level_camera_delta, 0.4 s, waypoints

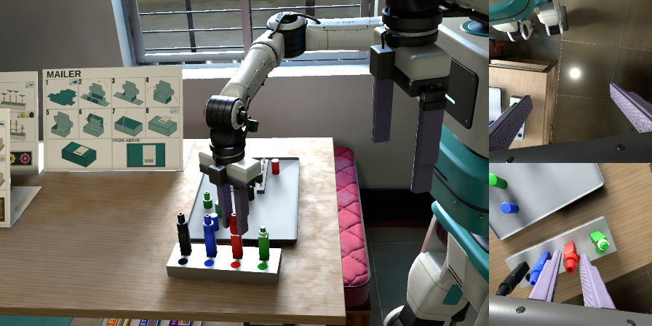R -66 695 934, 0 100 1, 75 0 -67, 30. L 188 391 661, 0 100 0, 16 0 -99, 128. Base. Camera 1591, -3 51 86, 100 7 0

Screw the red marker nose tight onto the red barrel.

R501499500500500500470 L501500500 B500500500
